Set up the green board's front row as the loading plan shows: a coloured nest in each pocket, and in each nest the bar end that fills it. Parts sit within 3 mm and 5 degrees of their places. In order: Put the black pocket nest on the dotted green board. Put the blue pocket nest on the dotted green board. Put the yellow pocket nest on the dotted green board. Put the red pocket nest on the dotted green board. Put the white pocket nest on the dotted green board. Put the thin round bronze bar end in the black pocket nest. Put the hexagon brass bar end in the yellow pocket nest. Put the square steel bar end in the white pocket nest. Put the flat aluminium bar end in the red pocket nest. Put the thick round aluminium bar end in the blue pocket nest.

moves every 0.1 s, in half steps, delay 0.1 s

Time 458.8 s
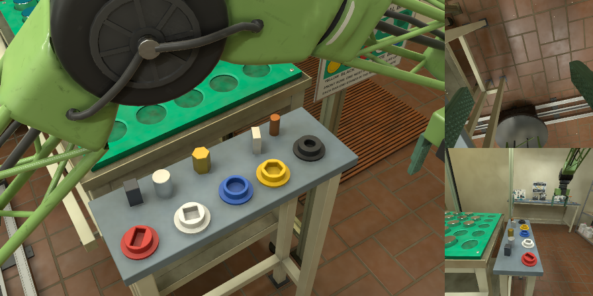C545 R585642362500600500551500414104e481538332

hold
B500498504
B500492516
B500484531
B500476546
B499470558
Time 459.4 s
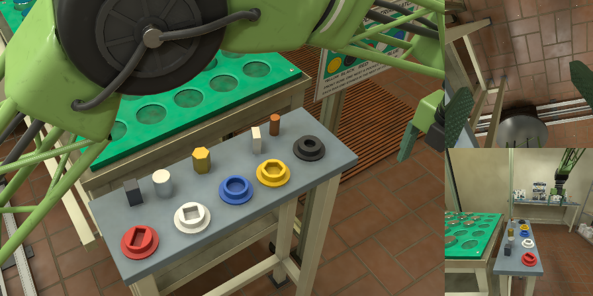C545 R581642377500600500558500418104e480538338

B497466566
B495464571
B493464572
B492467569
B492471563
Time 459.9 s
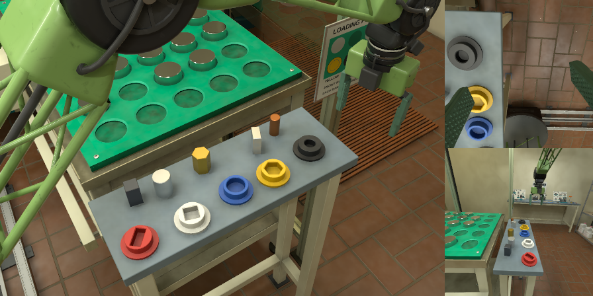C545 R560642416500600500577500436104e472538353

B492476553
B493483541
B495490526
B498496511
hold
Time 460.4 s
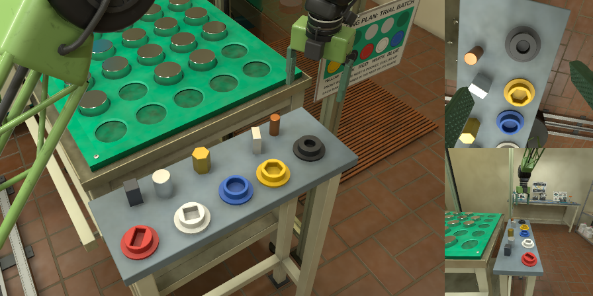C545 R543642433500600500584500447104e464538359

hold
hold
hold
hold
R505496495509492495500
R509492487518484491500
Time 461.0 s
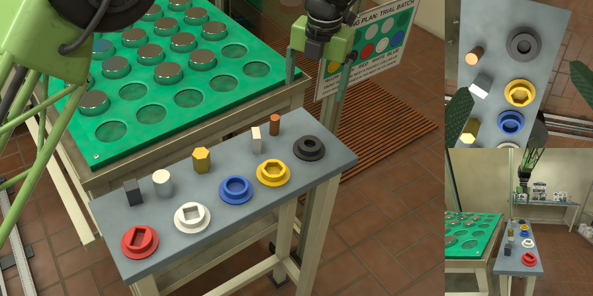C545 R543642433500600501585500447104e464537358

R512484476522482488500
R512484476523482487467
R511486480523482487500
R507488488520482490500
R505494496513488494500
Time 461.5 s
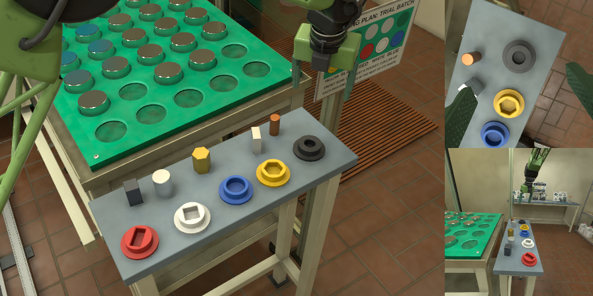C545 R546639428509597522593500462083e461527346

hold
hold
hold
hold
hold
R499514502496500501500
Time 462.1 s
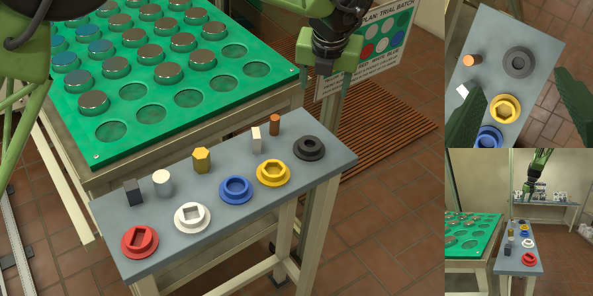C545 R547638428510596526594500465071e461527345

R497530505492500502500
R498556509489500505500
R498574509485500506500
R497588511481500507500
R495590512481500507500
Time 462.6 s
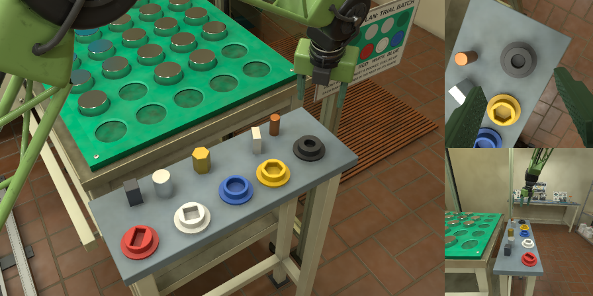C545 R546651429506599516594500466071e466536354

R496578509481500507500
R497560505483500507500
R497540503486500504500
R498524501490500503500
R498510501
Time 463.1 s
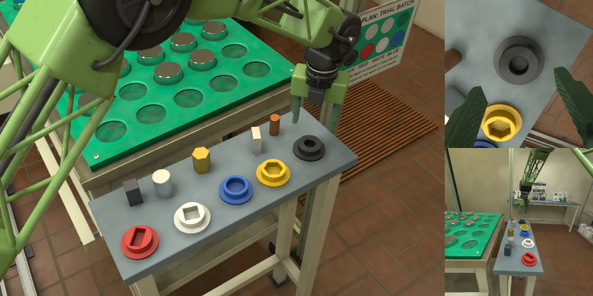C545 R545668431501600501594500466071e472547363

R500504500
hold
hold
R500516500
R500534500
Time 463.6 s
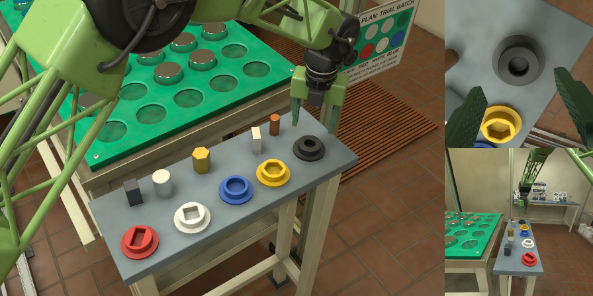C545 R545669431500600500594500466071e472548364

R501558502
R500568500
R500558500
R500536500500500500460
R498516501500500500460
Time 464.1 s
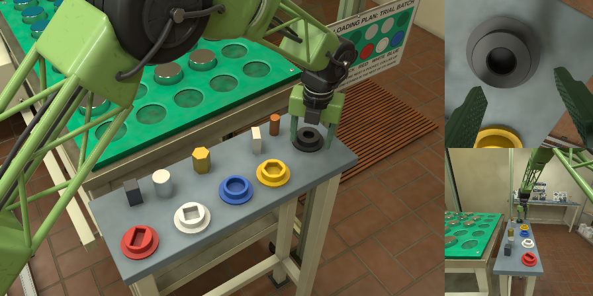C545 R545684431500600500594500466071e476554367

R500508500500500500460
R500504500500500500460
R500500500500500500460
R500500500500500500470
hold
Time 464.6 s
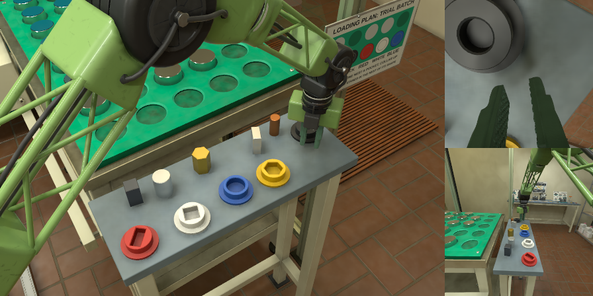C545 R545685431500600500594500466008e476555367

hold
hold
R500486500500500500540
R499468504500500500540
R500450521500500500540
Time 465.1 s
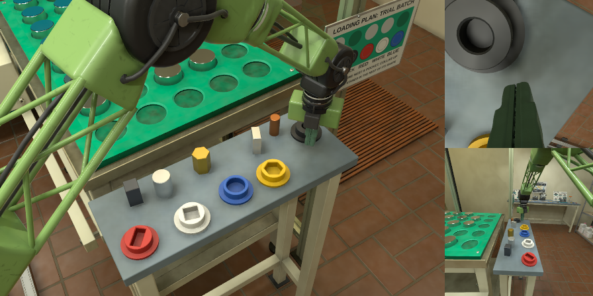C545 R545683431500600500594500466004e475553367

R501444541500500500540
R503458555500500500540
R504478559500500500534
R503496549
R500500531
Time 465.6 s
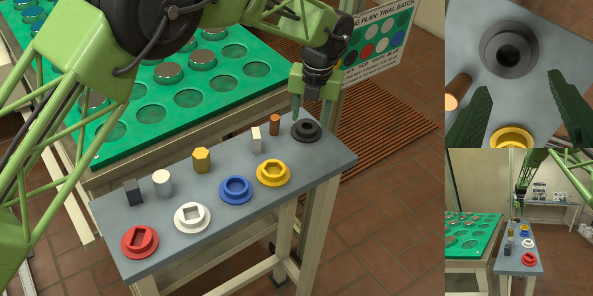C545 R546673443500600500594500466071e473556372

R500500515500500500500
R501500504
hold
hold
R500512500
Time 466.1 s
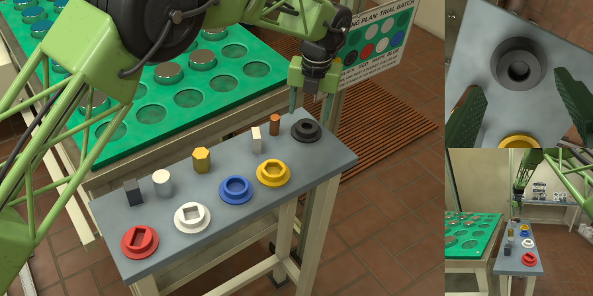C545 R546673446500600500594500465071e473557373

R500524500
R500542500
R500552500
R500544500
R500526500500500500460
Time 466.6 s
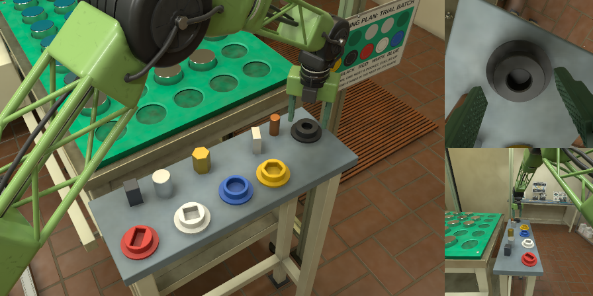C545 R546682446500600500594500466071e475562375

R500510500500500500460
R500508500500500500460
R500506500500500500460
R500504500500500500490
R500504500500500500490
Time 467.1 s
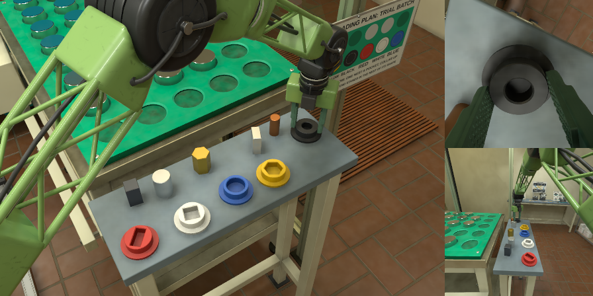C545 R546685446500600500594500466055e476562376

R500504500500500500490
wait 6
R500490500
R498472501
R492438500
R480414503
R456412506
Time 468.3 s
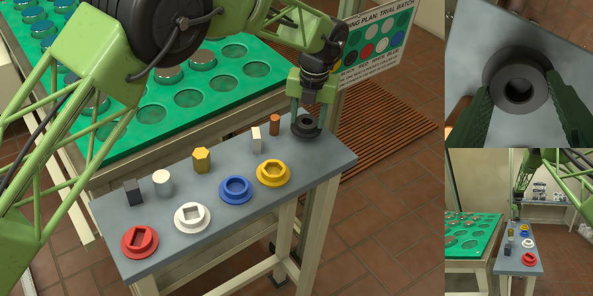C545 R544676446500600500594500466055e472556373

R432426510
R411454514
R397480518
R391496518
R390498516
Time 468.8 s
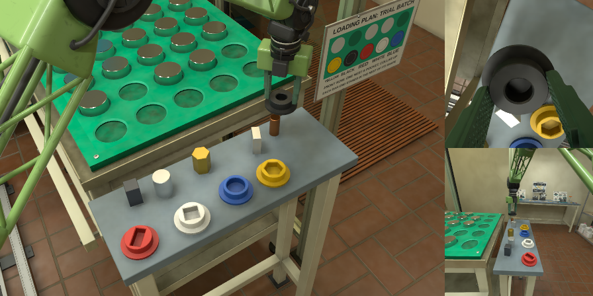C545 R523663450500600500594500466055e456542372

R390498516
R391500518
R391500518
R391498518
R390498516
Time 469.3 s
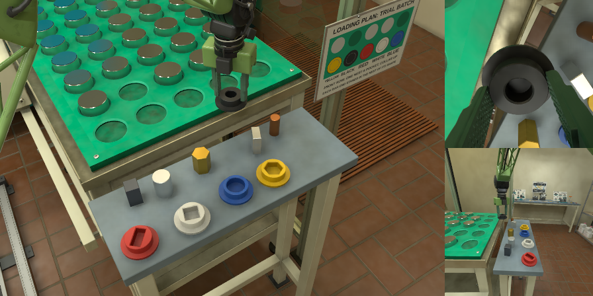C545 R493663454500600500594500466055e439533374

R390500516
R391502518
R393506517
R395512517
R400518515
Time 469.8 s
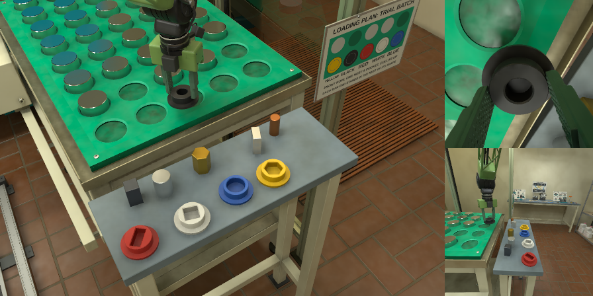C545 R464664457500600500594500466055e423528377

R418528512
R442536508
R468532505
R486524504
hold
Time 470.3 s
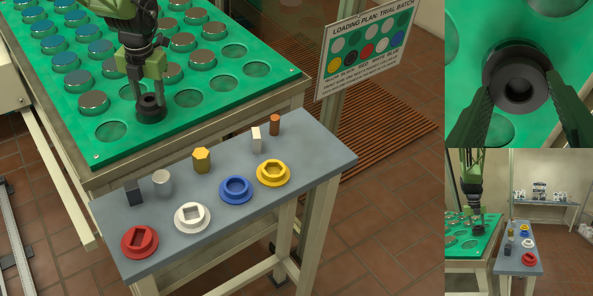C545 R447671460500600500594500466055e417530381

R500504500
hold
hold
R501504498
R501510498
R499518498
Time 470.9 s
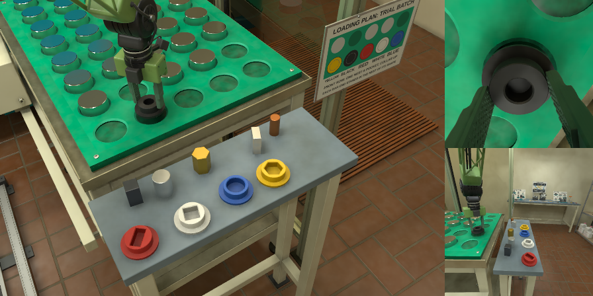C545 R447673460500600500594500466055e417530382

R500522500
R500518500
R500512500
hold
hold
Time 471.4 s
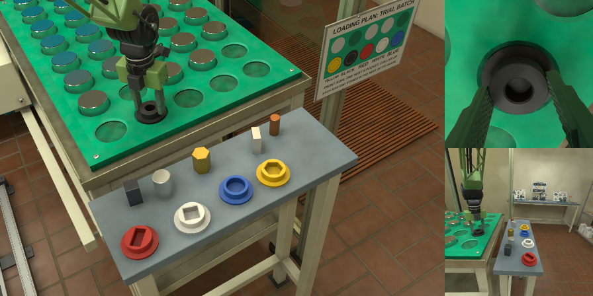C545 R447677459500600500594500466055e418532384

hold
R500500500500500500516
hold
hold
hold
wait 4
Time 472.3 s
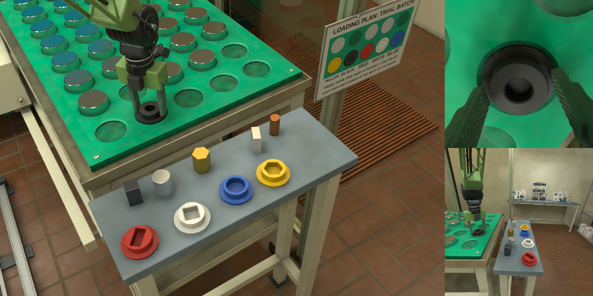C545 R447677459500600500594500466071e418532384

hold
hold
R500486500
R505470495
R524464473
R544470450
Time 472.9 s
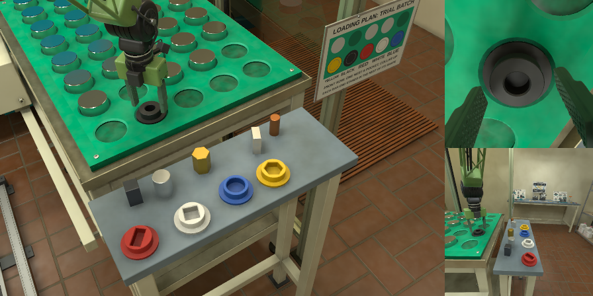C545 R449673457500600500594500466071e418529380

R562480431
R569486421
R575494417
R574496415
R574498415
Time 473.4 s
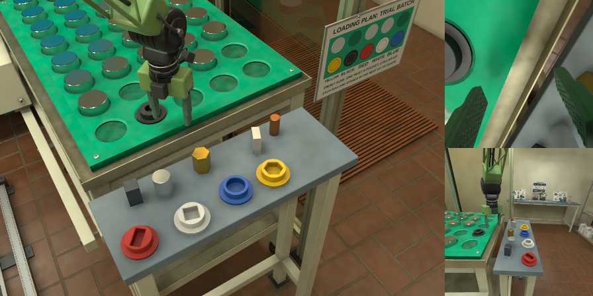C545 R468669437500600500594500466071e428523367

R574500415
R574498415
R574498415
R572500416
R569500419
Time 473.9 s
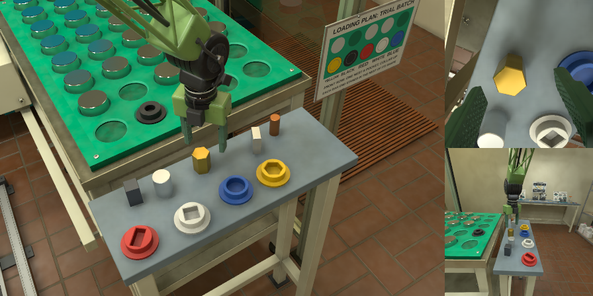C545 R488669414499600500594501466071e440520354

R562500431
R551498444
R533500462
R520500476
R509500489
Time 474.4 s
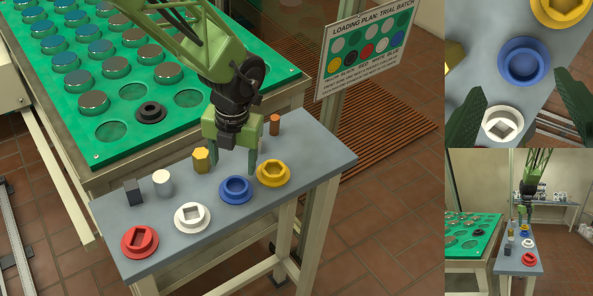C545 R500669401500600500594500466071e446519347

hold
hold
hold
R500514500
R498534501
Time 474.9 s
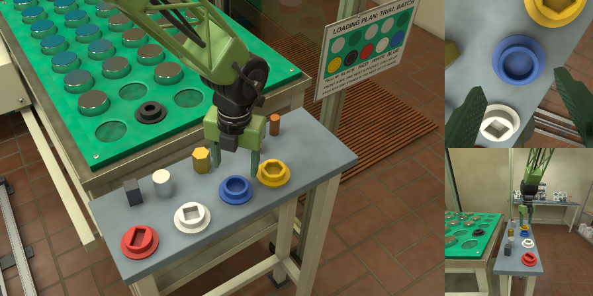C545 R500670401500600500594500466071e447519347

R500558500
R500570500
R500558500
R500536500500500500460
R500516500500500500460
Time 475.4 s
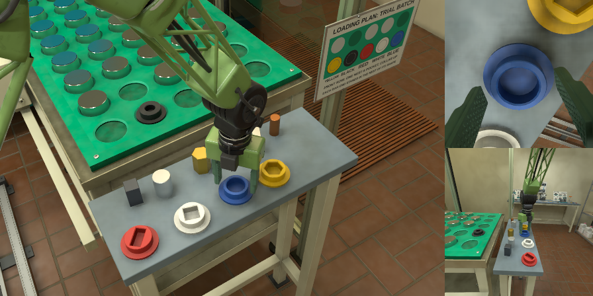C545 R500684401500600500594500466071e453527353

R500510500500500500460
R500504500500500500460
R500502500500500500490
R500502500500500500490
R500502500500500500490
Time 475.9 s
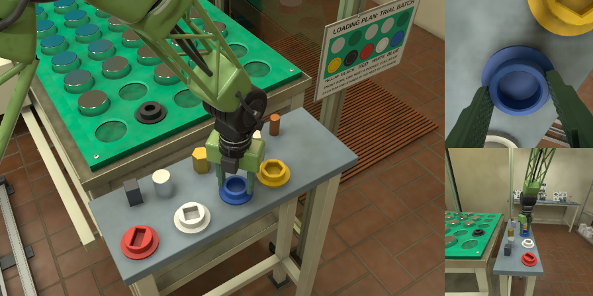C545 R500685401500600500594500466055e454527354

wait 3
R500488500
R501470504
R503442518
R506426538
R512432565
R516452589
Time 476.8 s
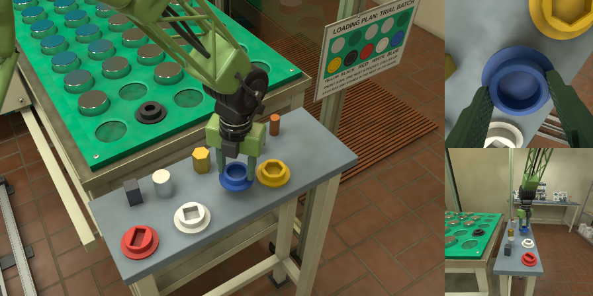C545 R501672406500600500594500466055e448523352

R518474603
R518488605
R519498609
R519502609
R519500609
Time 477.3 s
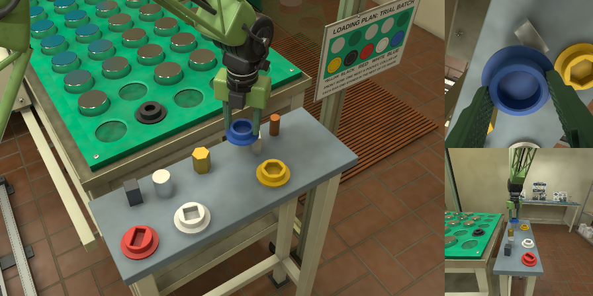C545 R506667434499600499594500465055e449533366

R521500608
R519502609
R519502609
R519502609
R519500609
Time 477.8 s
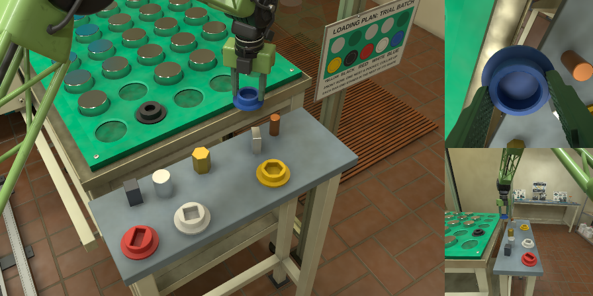C545 R511667463499600499594500465055e452550383

R519502607
R521504606
R519508607
R519512600
R515518585
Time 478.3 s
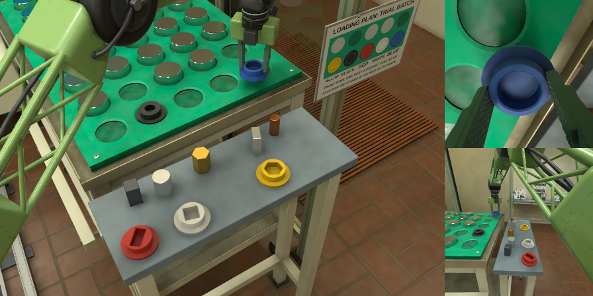C545 R515668492499600499594500465055e456575401

R512522567
R507522540
R505520517
hold
hold
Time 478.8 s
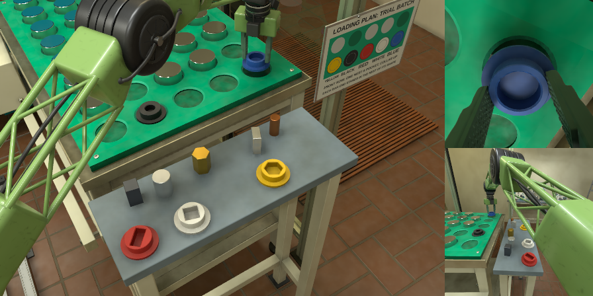C545 R517673505500600500594500466055e458589408

R500500500
hold
R500502500
R499504498
R502510499
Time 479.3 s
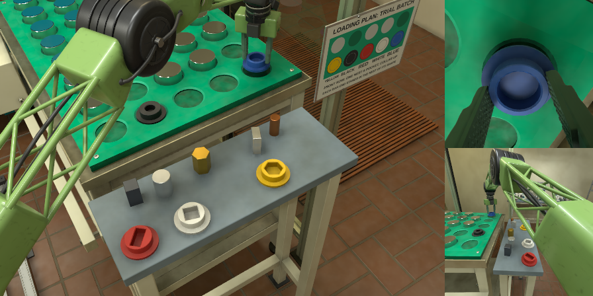C545 R517673505500600500594500465055e458589408

R502516499
R500520500
R500516500
R500510500
R500506500
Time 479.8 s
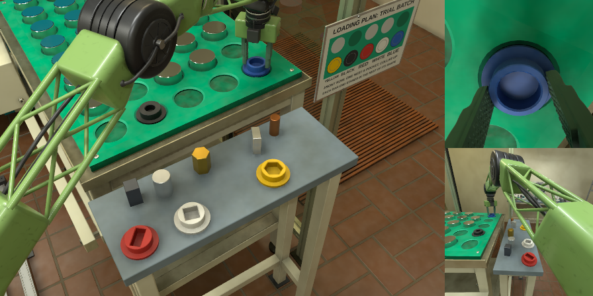C545 R518678505500600500594500465055e458590409

hold
hold
R500500500
R500500500500500500516
hold
hold
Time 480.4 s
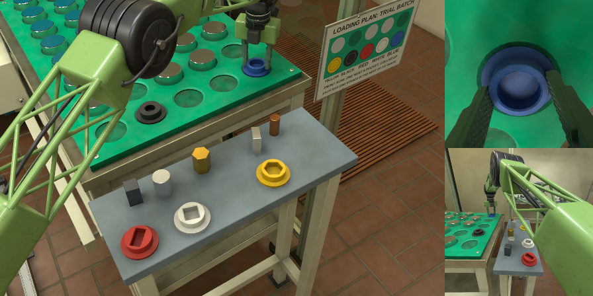C545 R518678505500600500594500465061e458590409

hold
hold
hold
R500486500
R500472494
R501466465
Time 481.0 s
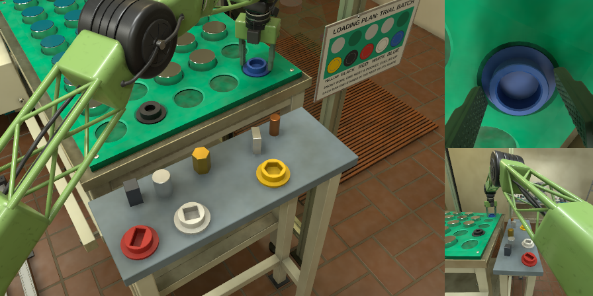C545 R518676505500600500594500466071e458589408

R502474433
R503480406
R502488394500500500500
R502492387
R504494385
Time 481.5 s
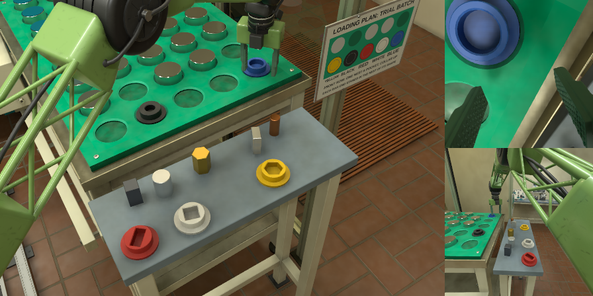C545 R519671483500600500594500465071e457564392

R504496387
R504494387
R504496387
R504496385
R504496385
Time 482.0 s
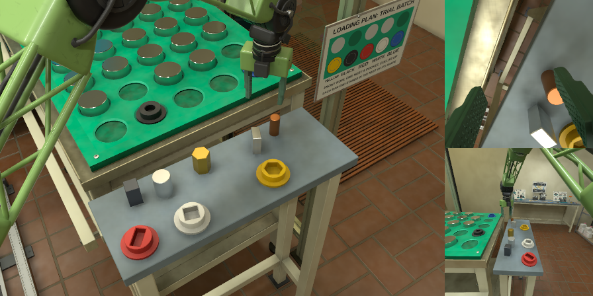C545 R520670452500600500594500465071e458545374

R504496387
R505498389
R503498391
R503498406
R502498425
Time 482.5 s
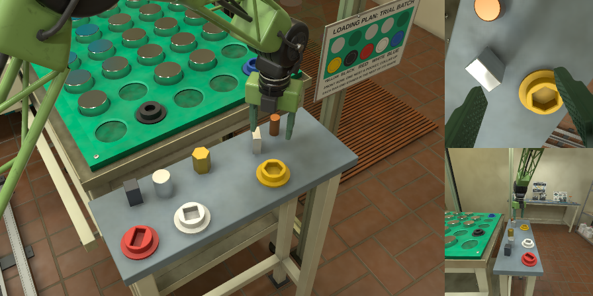C545 R521669422500600500594500465071e458532357

R502498448
R501498466
hold
hold
R500500500
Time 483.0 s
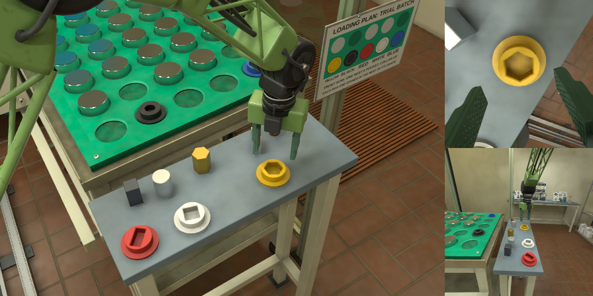C545 R522669412500600500594500465071e459530353

hold
R500502500
R500514500
R500532500
R500556500
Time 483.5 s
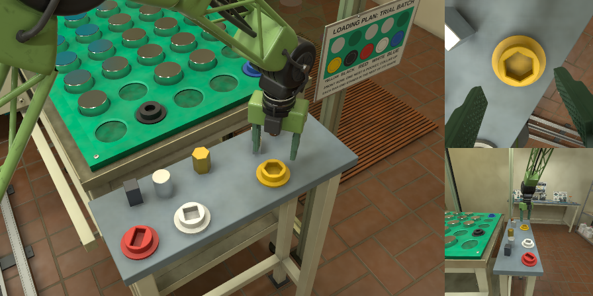C545 R522671412500600500594500465071e460531354

R500570500
R500558500
R500536500499500498460
R500516500501500498460
R500508500500500500460
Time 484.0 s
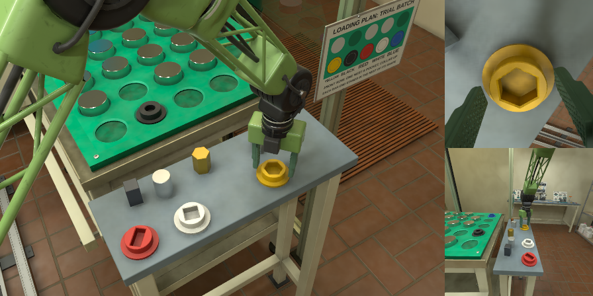C545 R522684412500600500594500466068e464537358

R499502498500500500460
R500502500500500500490
R500502500500500500490
R500502500500500500490
hold
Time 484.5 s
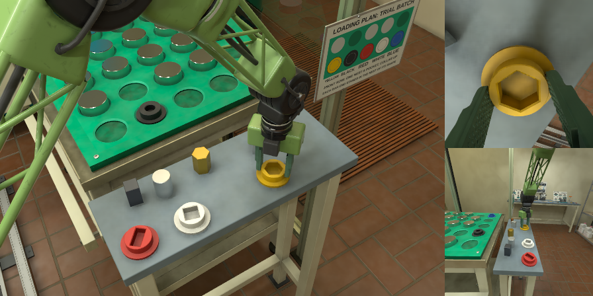C545 R522685412501600500594499466055e464537358

hold
R500488500
R496472501
R479446506
R459430516
R434436522
R417452529
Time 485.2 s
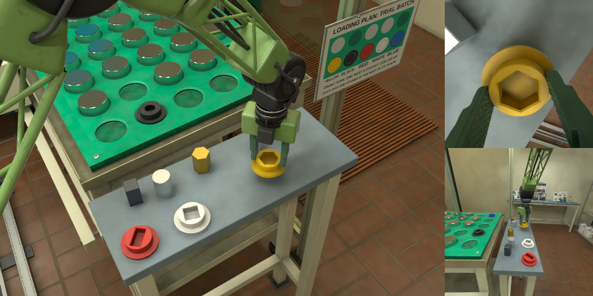C545 R516673414501600500594499465055e455529355

R406470534501498502500
R402482535
R400492536
R397496534498498501500
R397498534
